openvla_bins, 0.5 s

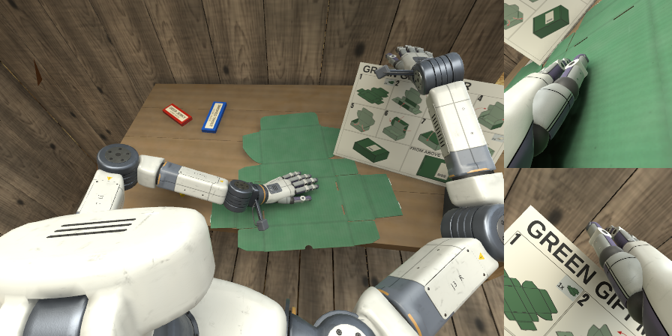R 422 -243 762, 17 27 95, 17 -96 24, 30, tips 56 104 75, 27 143 97, 4 153 102, -17 144 97, -40 123 85. L 128 114 876, 38 43 82, -83 55 10, 30, tips 55 -104 74, 27 -144 96, 4 -154 101, -18 -145 97, -40 -123 85. Base. Camera 1533, -10 -60 -80

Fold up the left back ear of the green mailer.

128 128 128 128 128 128 79 128 128 128 128 128 128 128 128 128 128 128 128 128 128 128 128 128 128 128 128 128 40 128 128 128 127 129 128 128 128 128 127 127 128 128 128 128 128 128 128
